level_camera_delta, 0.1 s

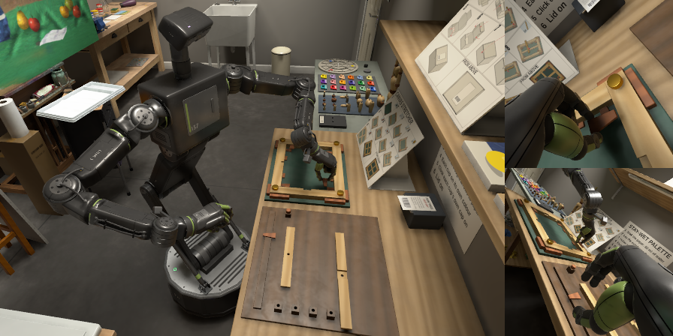R -121 774 717, 38 86 34, 65 -51 57, 36, tips 15 22 124, 24 72 125, 6 72 125, -10 40 66, -22 39 59. L 272 856 1026, 2 100 5, -100 1 8, 8, tips 15 -30 125, 15 -64 126, 6 -43 69, -10 -41 61, -21 -40 55. Base. Camera 926, -2 61 79, 100 3 0

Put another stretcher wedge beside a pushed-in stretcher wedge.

R500500500500500500499t500500500i500500500m500501500r500500500l500500500 L509519510500495500492t501494498i500505499m500500500r500500500l501500501 B500500500
